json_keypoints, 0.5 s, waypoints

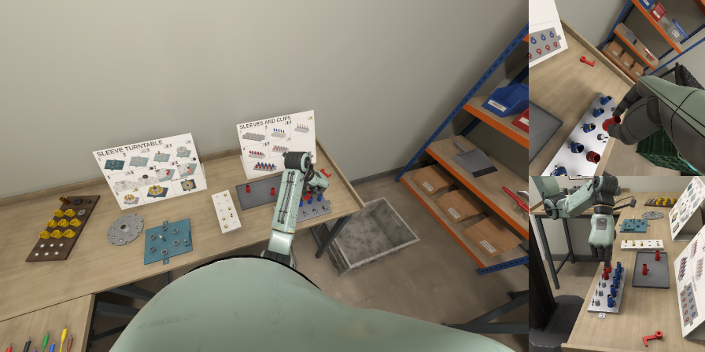R 508 -352 142, -6 12 -99, 2 -99 -12, 5, tips 19 40 148, 21 74 150, 8 53 76, -14 51 68. Base. Head -17 52. Camera 102 -22 884, 59 -18 -79, -29 -96 0
{"arm": {"points": [514.3, -366.8, 261.3, 507.4, -340.2, 143.9, 507.8, -364.6, 140.9], "thumb": [19.4, 39.7, 148.0], "index": [21.2, 73.5, 149.6], "middle": [8.0, 53.1, 76.4], "ring": [-13.6, 50.8, 67.5]}, "base": [0.0, 0.0, 0.000], "head": [-0.298, 0.908]}

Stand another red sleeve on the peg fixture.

{"arm": {"points": [477.3, -387.2, 212.2, 479.8, -382.2, 91.9, 471.4, -400.4, 92.6], "thumb": [20.3, 46.8, 146.0], "index": [22.1, 66.7, 147.6], "middle": [7.9, 53.1, 76.3], "ring": [-13.5, 50.8, 67.4]}}
